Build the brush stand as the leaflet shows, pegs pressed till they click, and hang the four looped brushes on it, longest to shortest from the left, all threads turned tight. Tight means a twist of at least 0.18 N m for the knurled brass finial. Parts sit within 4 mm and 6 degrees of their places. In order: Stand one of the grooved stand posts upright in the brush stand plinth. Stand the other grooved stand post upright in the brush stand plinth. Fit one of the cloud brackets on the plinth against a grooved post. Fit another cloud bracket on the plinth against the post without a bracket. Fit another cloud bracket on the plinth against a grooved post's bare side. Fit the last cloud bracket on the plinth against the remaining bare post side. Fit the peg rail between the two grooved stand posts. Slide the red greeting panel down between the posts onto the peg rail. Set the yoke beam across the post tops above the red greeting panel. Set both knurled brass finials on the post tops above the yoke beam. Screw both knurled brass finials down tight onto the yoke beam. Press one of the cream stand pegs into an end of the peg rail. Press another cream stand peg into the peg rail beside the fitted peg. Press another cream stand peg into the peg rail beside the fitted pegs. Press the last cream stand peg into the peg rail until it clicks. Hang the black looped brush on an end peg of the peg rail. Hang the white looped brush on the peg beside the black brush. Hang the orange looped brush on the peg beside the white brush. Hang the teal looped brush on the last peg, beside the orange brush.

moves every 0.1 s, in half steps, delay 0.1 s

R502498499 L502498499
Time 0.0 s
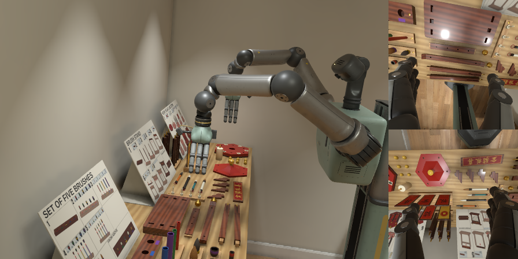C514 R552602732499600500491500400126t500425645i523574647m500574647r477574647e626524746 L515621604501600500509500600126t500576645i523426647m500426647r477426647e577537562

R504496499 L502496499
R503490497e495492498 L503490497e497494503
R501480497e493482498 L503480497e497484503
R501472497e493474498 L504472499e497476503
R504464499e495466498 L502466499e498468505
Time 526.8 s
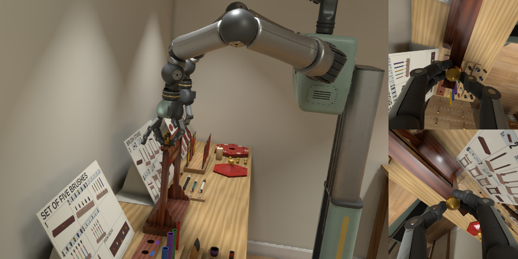C514 R494595643500600500438500579020t500481645i523508647m500518646r477581644e544482688 L485596581500600500600500500019t500518645i523489647m500482647r477420644e531497529

R504496499500602500500 L497498503498602501500
R502498499500612500500 L495498504498612501500i500505498m500505498
R501498497502614499500t500507497m500493498 L498498505500614500500t500493498m500506498r500501501e494498513
R502496495502612499500t500508497i500496498 L500498504500614500500i500506497r500502501
R502496495502610499500m500492498 L500498506498614501500t500492497m500506498e493508509
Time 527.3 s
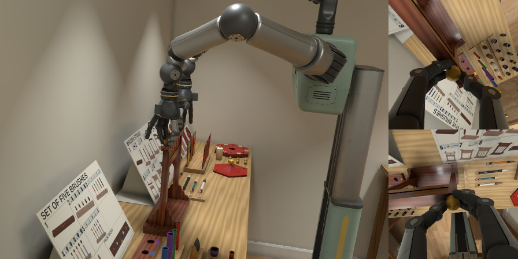C514 R494595642500600500528500596019t500481645i523507646m500518646r477580645e541491693 L484596581500600501558500419018t500518645i523489647m500482646r477420644e531493531

R499496498503610501500i500495498e494524500 L501498508498612501500
R497496499501612502500 L503498507500612500500e492504514
R498496501500612500500 L504496509500614500500e495504508
R501496502500612500500e496514495 L505496509498614501500
R499496503500612500500e498502490 L505498507498614501500e495502508
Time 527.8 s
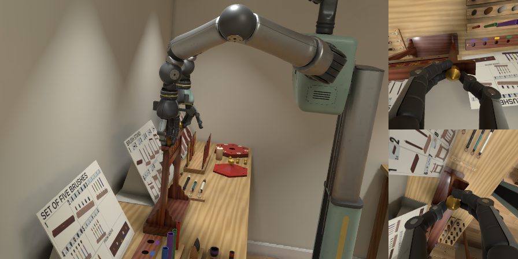C514 R493595641500600500597500524019t500481645i523507646m500518647r477580645e539499695 L484596583500600501458501409018t500517645i523490646m500482646r477422645e530493533

R499496503502612499500e499498487 L508496505500614500500
R499496503502612499500e499504492 L510496503500612500500e497506503
R500496504500612500500e498502494 L510496503498612501500e498502505
R501496508500612500500e499502498 L510498503498612501500e498498505
R502496510500610500500e499504498 L510498503500612500500e497500503
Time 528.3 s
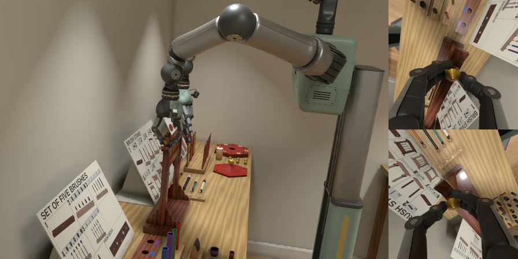C514 R491595641500600500569500428019t500481645i523507646m500518647r477580645e539499694 L485596584500600500400500493018t500517644i523490646m500482646r477422645e530493533

R504496509500610500500e499502496 L509496501500612500500e499498503
R503496507502612499500e500500496 L510496498498612501500e499506498
R505496507502612499500e499504498 L509496496498612501500
R507496506500612500500e500500500 L507498495500612500500e499504498
R507496508500612500500e499502503 L507496495500614500500e499504498
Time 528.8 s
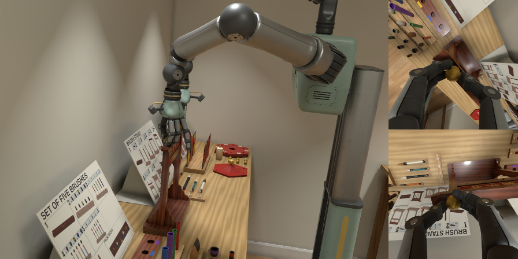C514 R491595643500600500473500404019t500481644i523507646m500518647r477580645e539499695 L487596583500600500444500583018t500517645i523490646m500482646r477422645e531493532

R507496508500612500500e500500500 L507496495500614500500
R507496506500614500500e500502500 L505498496500614500500e498504501
R508496505500614500500e500506504 L503496497500616500500
R510496503500614500500e498514505 L500496496500614500500
R507496502500588500500t500504499i500498499m500496499e497516503 L501496497499588503500t500496499i500503499m500503499
